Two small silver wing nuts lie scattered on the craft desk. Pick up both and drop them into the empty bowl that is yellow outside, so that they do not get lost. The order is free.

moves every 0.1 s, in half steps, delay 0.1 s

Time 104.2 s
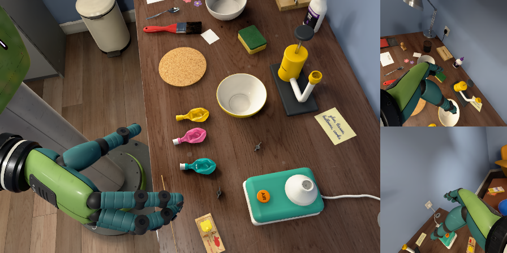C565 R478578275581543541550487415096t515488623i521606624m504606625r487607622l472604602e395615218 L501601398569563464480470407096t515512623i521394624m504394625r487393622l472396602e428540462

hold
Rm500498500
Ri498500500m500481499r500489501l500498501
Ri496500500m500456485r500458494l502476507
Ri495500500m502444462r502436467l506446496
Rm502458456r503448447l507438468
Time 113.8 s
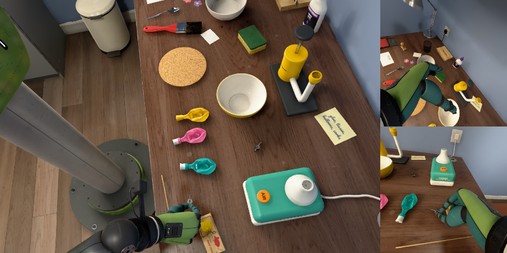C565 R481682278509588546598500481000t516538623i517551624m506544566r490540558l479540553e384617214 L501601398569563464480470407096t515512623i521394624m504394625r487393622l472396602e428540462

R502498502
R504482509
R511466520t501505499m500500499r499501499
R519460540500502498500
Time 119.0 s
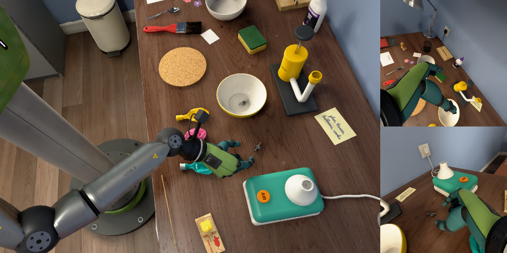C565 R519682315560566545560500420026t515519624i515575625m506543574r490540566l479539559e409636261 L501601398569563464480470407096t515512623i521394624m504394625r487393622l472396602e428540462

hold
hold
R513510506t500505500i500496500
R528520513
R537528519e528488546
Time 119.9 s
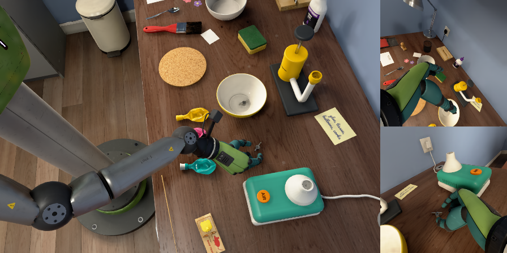C565 R527691319560566545560500420015t515526624i515568625m506543573r490540565l479539559e417632273 L501601398569563465480470407096t515512623i521394624m504394625r487393622l472396602e429540462

R504512501t500498501i500502501m500500501r500500501l500500501e511490508
hold
Rt499497501
Rt499497500
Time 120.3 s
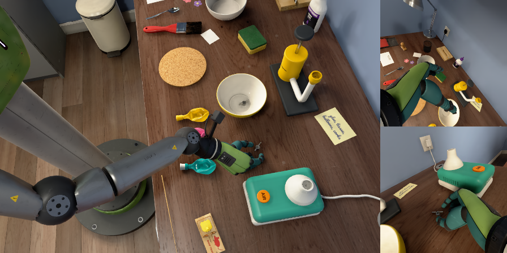C565 R528693320560566545560500420017t516524624i515570626m506543574r490540566l479539560e419630274 L501601398569563464480470407096t515512623i521394624m504394625r487393622l472396602e428540462

Rt498497500
Rt498502500i499497500
R500504500t499504500i500495500
Ri500494500
R498506500t499505500i500494500
Rt499504500i500494500
Rt499504500i500493499
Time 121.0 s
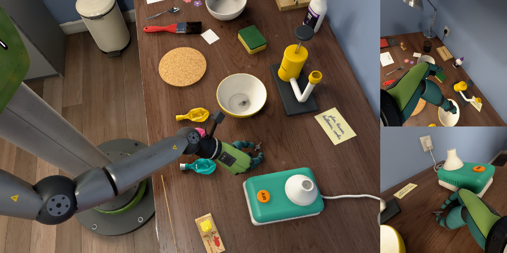C565 R528693320560566545560500420011t516529624i516565626m506543574r490540566l479539560e419630275 L501601398569563464480470407096t515512623i521394624m504394625r487393622l472396602e428540462

Rt499504500i501492499
Rt499504500i501493500
Rt498505500i500495500
Rt498505500i500495500
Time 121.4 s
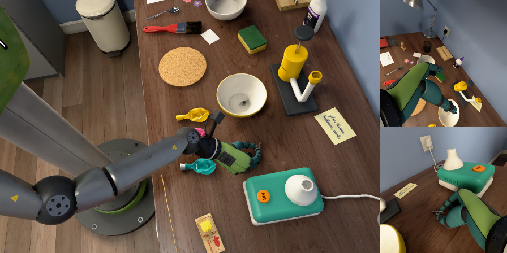C565 R528693320560566545560500420003t517532625i516557626m506543574r490540566l479539560e419630274 L501601398569563464480470407096t515512623i521394624m504394625r487393622l472396602e428540462

Rt498506499i500494499
Rt499504499i501496499
Rt499510496i502490496m500500498r500500498l500500498
Rt500517494i503484493m500500497r500500497l501500497
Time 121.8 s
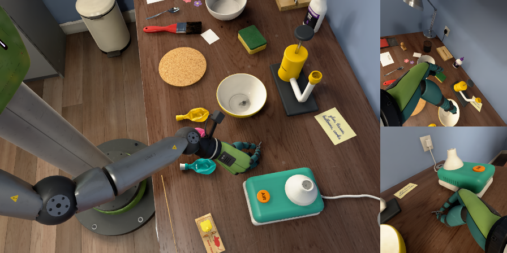C565 R528693320560566545560500420000t517534625i516555626m506543574r490540566l479539560e419630274 L501601398569563464480470407096t515512623i521394624m504394625r487393622l472396602e428540462

Rt500519493i503483493m500500497
R500496500m500500497r500500497l501501497
R500488500m500500497r500500497
R500476500t500512496i500489495m500500497l500500498
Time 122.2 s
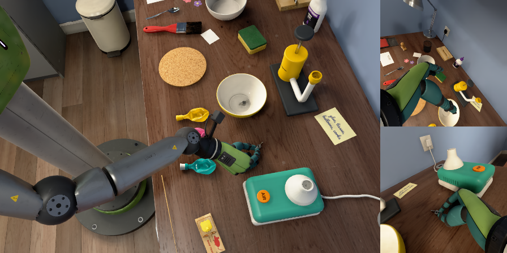C565 R528692320560566545560500420000t517538623i519551625m506543570r490540563l479540556e419630274 L501601398569563464480470407096t515512623i521394624m504394625r487393622l472396602e428540462

R500466500t500506498i499494497m500500497r500500497l500500498e507488475
R500458500t500505498i499496498m500500497l500500498e510484469
R500456498t501505499m500500497r500501497l500501498
R500470500m500500497l500501498
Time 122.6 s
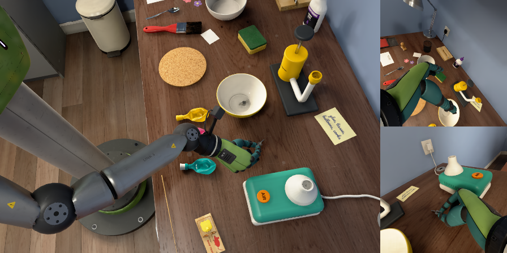C565 R528685320560566545560500420000t516538623i517552625m506543567r490540559l479540554e420628268 L501601398569563464480470407096t515512623i521394624m504394625r487393622l472396602e428540462

R500490500m500501498
hold
Rm500501499r499501499
R500498502
R499482506
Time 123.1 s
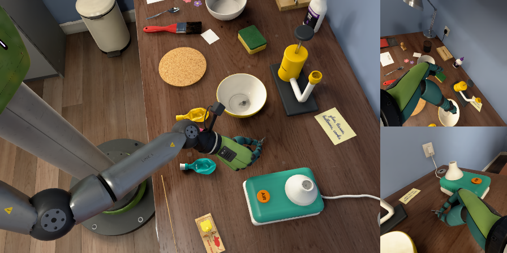C565 R528682320560566545560500420000t516538624i517552625m506545564r490541557l479541552e420628267 L501601398569563464480470407096t515512623i521394624m504394625r487393622l472396602e428540462

R498464510
R498456522494492497500
R498456536489484494500e514482492
R495458550483478493500
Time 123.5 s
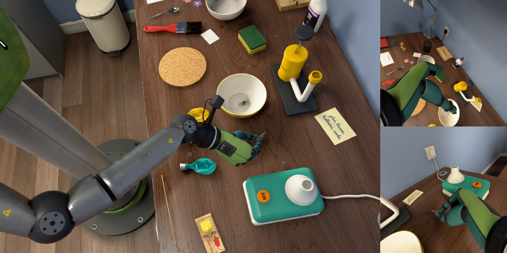C565 R527675323559567545563497422000t516538624i517552625m506545564r490542557l478541552e421625266 L501601398569563464480470407096t515512623i521394624m504394625r487393622l472396602e428540462

R493464560481474493500
R492472568481472493500
R491478572481472491500e517484519
R491488572481472491500e518484526
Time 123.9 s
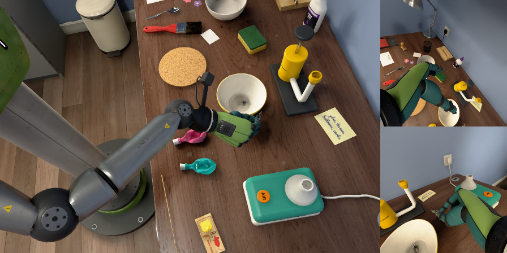C565 R526667337554570547576483437000t516538624i517552625m506545564r490542557l478541552e425622268 L501601398569563464480470407096t515512623i521394624m504394625r487393622l472396602e429540462

R491498572481472493500t502505498r500501499e515488531
R491508572481472493500e511492539
R492520568481474491500e509496542
R491534559481474491500e500506545
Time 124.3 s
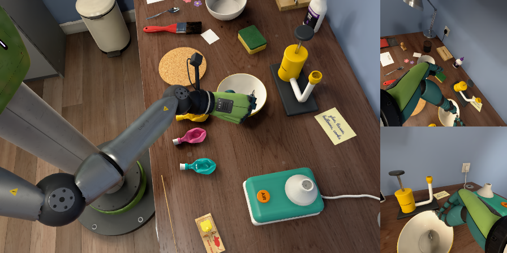C565 R523668352549573547585470457000t517538624i517552625m506545564r490542557l478541552e427620276 L501601398569563464480470407096t515512623i521394624m504394625r487393622l472396602e429540462

R493544550483474493500e488518547
R494550533487482496500t501506498i501494498
R497550518492490497500t501508498i501492498l500501499
R498540510t502506498i501494498m500500499r500501499
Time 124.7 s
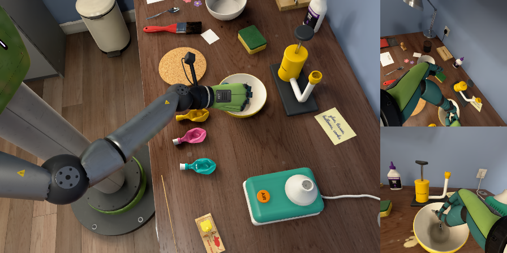C565 R522678362546576546589462475000t517538624i517552625m506545564r490542557l478541552e425624286 L501601398569563465480470407096t515512623i521394624m504394625r487393622l472396602e429540462

R499528504t502505498i501495498
R500514500
R500506498500500500500t501505498
R500500500r500500501
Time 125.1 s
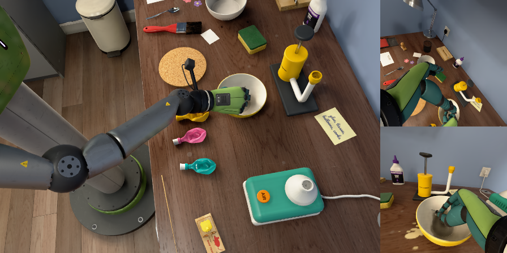C565 R522683362545576546589461476000t518538623i517552625m507545563r490543556l478542551e424625289 L501601398569563464480470407096t515512623i521394624m504394625r487393622l472396602e428540462

hold
Rt500504499i500497499
R500498500t500501500i500499500r500500499
R500494500t500499500i500501500r500500499
R500484498t500499500i500501500
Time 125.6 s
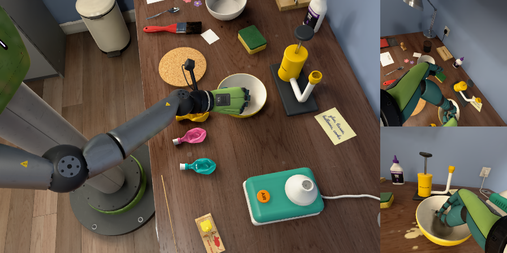C565 R522683362545576546589461476000t517537624i517552625m507545563r490543556l478542551e424625288 L501601398569563464480470407096t515512623i521394624m504394625r487393622l472396602e428540462

R499474496t500498500i500502500
R492462490t501498500i500503500
R483450481t500494500i499508500m500500502r500499501l500499501e511486441
R471440466500504498500t499488500i499514500r500498504e508486424
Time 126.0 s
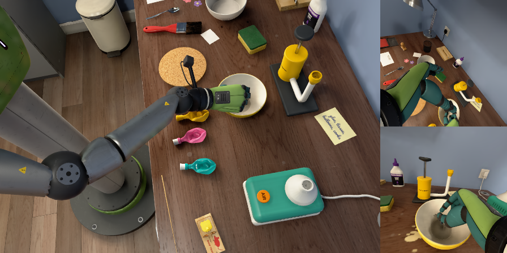C565 R521676361546576546589461476000t518535624i517554625m507545563r490543556l478542551e425623280 L501601398569563464480470407096t515512623i521394624m504394625r487393622l472396602e428540462

R461436456502510498500t498483501i499519501m500499507r500499504l501498505e496494418
R452436449506518499500t498481501i499520501m500499504r500499507l501499503e483504424
R447442444511524498500t499485500i499516500m500499507r500499505l501499506e475512435
R442448441511528496500t499492500m500500505r500499505e469518444
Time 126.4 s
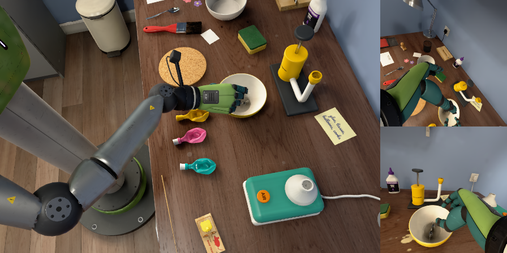C565 R512662351551574543586461467029t515516625i515576626m507544569r490541562l479540555e423623264 L501601398569563464480469407096t515512623i521394624m504394625r487393622l472396602e428540462

R442452441511530496500m500500505r500500502l500499504e468520454
R442456439511530498500t500499500r500500502l500500502e467520459
R442458437511530498500l500500501e464520461
R447464442509526497500e467518468
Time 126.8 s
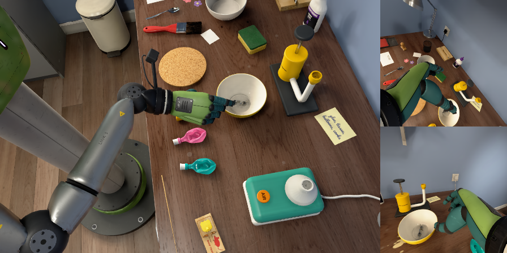C565 R499651337561570537575463446037t515511625i515582625m507543574r490540566l479539559e415627254 L501601398569563464480469407096t515512623i521394624m504394625r487393622l472396602e428540462

R452470449507524497500e472516475
R463480459507520497500e477512482
R473486471505514497500
R486492485502508498500
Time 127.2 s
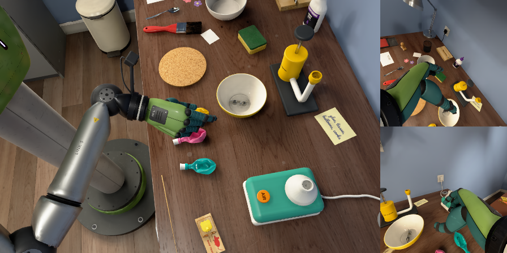C565 R490646327568567530565464433037t515511624i515583625m507543574r490540566l479539559e410630249 L501601398569563464480470407096t515512623i521394624m504394625r487393622l472396602e428540462

R497498495
hold
hold
hold
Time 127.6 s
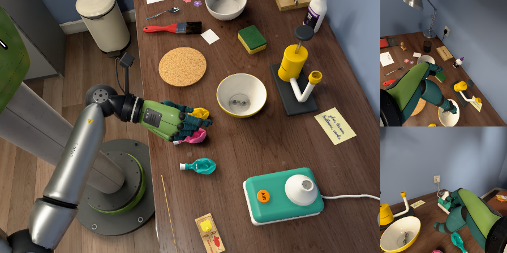C565 R489645325569567529564464432037t515511624i515583625m507543574r490540566l479539559e410630249 L501601398569563464480470407096t515512623i521394624m504394625r487393622l472396602e428540462

hold
hold
hold
hold
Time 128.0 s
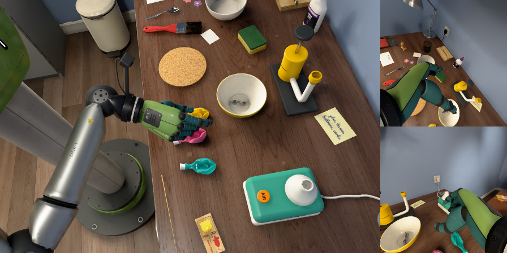C565 R489645325569567529564464432037t515511624i515583625m507543574r490540566l479539559e410630249 L501601398569563464480470407096t515512623i521394624m504394625r487393622l472396602e428540462

hold
hold
hold
hold
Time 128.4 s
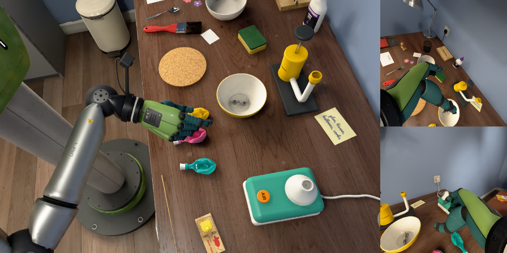C565 R489645325569567529564464432037t515511624i515583625m507543574r490540566l479539559e410630249 L501601398569563464480470407096t515512623i521394624m504394625r487393622l472396602e428540462

done
